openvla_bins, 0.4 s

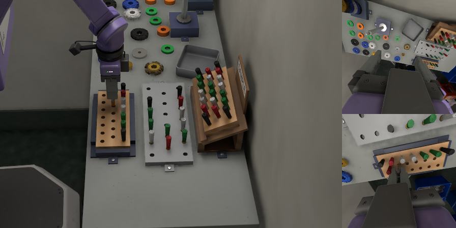R -155 -58 1502, -3 73 68, 6 68 -73, 12. L 37 -437 1531, -3 72 69, 12 69 -71, 94. Base. Camera 1082, 3 -72 -69

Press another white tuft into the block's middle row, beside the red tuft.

128 135 135 128 128 128 0 128 128 128 128 128 128 255 128 128 128
